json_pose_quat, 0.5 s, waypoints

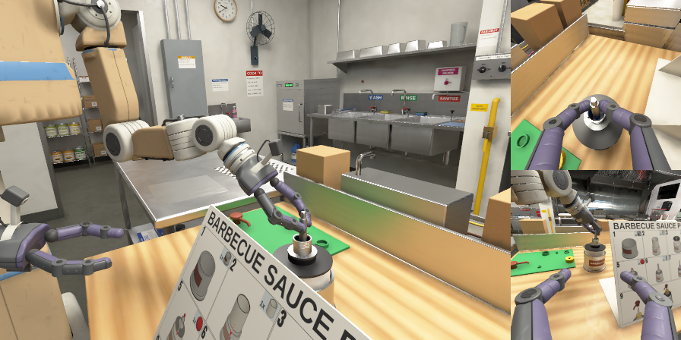R 337 152 203, 47 86 -20, 88 -48 0, 75, tips 0 -46 146, 0 45 146. L 490 435 193, 69 26 -67, 31 -95 -4, 8, tips 0 11 145, 0 -13 147. Camera 806 59 436, -73 63 -28, 66 75 -5
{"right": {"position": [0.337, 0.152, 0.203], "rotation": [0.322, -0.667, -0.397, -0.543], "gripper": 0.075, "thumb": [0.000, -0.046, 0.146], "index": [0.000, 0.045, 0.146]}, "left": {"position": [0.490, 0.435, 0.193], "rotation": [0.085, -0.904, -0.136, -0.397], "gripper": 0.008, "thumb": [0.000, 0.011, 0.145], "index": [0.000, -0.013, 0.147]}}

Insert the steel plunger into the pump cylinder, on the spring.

{"left": {"position": [0.458, 0.429, 0.210], "rotation": [0.085, -0.904, -0.140, -0.394], "gripper": 0.065, "thumb": [0.000, 0.043, 0.146], "index": [0.000, -0.042, 0.147]}}
